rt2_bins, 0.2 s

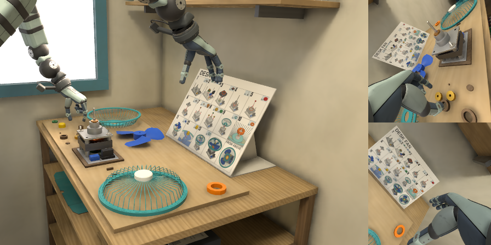R 620 -261 312, 0 0 -100, 100 0 0, 81, tips 13 -10 103, 18 89 104, 3 90 105, -11 90 102. L 430 244 90, 0 0 -100, -81 58 0, 24, tips 12 -14 105, 13 -65 105, 5 -36 62, -8 -34 55. Base. Camera 124 -1003 469, 50 81 -30, 86 -51 4

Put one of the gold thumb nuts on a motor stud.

0 128 128 128 128 128 128 0 128 128 128 128 128 128 128 128 128 128 128 128 127 122 110 129 127 107 182 128 126 127 128 128 128 128 128 128 128 128 128 128 128 128
